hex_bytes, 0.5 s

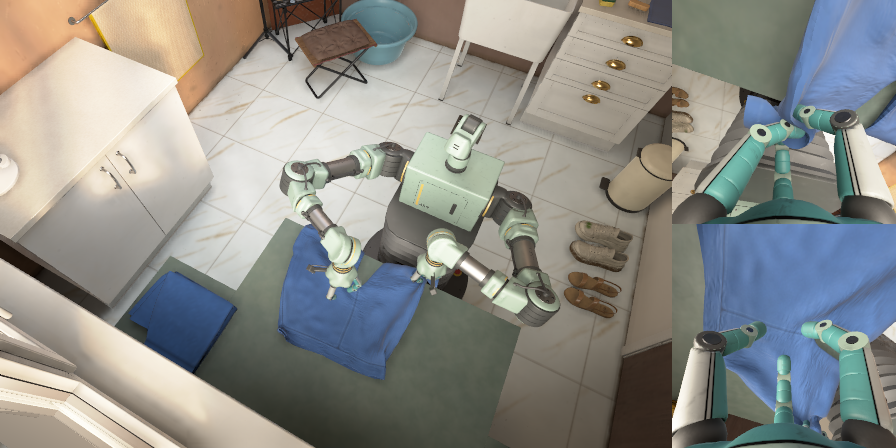R 14 1244 471, -5 99 -9, 55 10 83, 47, tips 0 -31 146, 27 16 147, -27 16 146. L 296 1271 518, 0 100 0, -91 0 -40, 18, tips 0 17 144, -17 9 134, -11 -9 141. Base. Camera 2183, 0 87 49, 100 0 0

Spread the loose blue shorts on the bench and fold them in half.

4D56A487E8207FA9AFA988007F480080C7FD8008008008008047FC800800800800E04800800800800800800800800800800800800
